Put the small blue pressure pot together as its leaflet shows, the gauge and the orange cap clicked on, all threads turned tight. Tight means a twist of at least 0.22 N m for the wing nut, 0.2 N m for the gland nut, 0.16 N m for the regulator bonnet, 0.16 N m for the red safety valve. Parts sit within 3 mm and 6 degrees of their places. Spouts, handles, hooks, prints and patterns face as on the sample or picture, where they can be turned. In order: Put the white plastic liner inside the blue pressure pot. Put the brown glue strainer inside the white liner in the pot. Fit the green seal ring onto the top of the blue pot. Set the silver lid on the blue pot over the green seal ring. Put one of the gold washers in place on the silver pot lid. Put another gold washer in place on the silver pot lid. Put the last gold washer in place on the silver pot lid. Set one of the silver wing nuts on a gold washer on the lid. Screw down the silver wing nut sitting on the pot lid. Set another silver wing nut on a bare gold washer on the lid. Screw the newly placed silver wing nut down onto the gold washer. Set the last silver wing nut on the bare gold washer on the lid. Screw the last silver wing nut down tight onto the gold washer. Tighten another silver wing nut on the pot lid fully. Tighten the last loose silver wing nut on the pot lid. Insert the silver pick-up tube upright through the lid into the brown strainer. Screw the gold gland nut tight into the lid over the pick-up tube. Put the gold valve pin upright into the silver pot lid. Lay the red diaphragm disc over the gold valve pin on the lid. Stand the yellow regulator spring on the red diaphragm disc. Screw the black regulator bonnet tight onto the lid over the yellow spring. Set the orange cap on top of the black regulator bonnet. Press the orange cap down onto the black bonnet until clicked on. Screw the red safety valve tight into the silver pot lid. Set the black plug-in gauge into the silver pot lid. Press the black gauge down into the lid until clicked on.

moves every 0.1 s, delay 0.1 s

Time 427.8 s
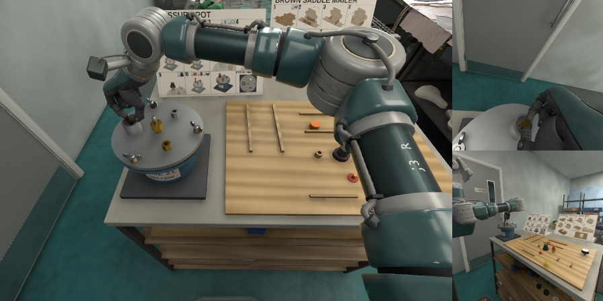C552 R441586343498598483411506544003t518534606i519558608m506545563r490543556l478542551e544539318 E500552

R499502499
R499501499
hold
hold
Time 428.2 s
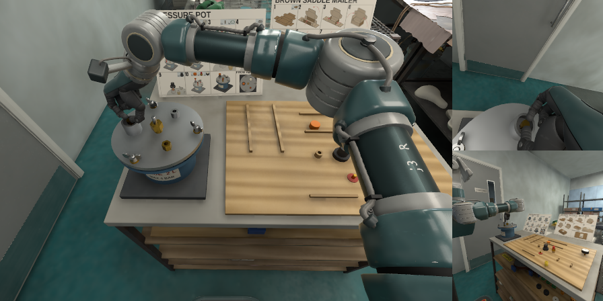C552 R441587343498598483411506544003t518534606i519558608m506545563r490543556l478542551e544539318 E500552

Rt500502499i501496498
Rt500501500i500499500
Rt500499500i500501500
Rt500498500i500502500
Rt500497500i500503500
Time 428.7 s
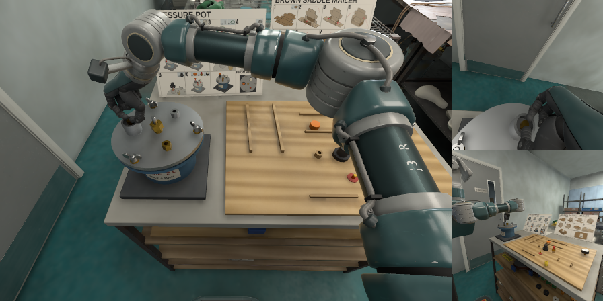C552 R441587343498598483411506544003t518533606i519558608m506545563r490543556l478542551e544539318 E500552

Rt500496500i499506500m500499505r500498504l500499501
Rt500498500m500498507r500499504l501498506
Rm500498507r500498507l500499504
Rm500500505l500499503
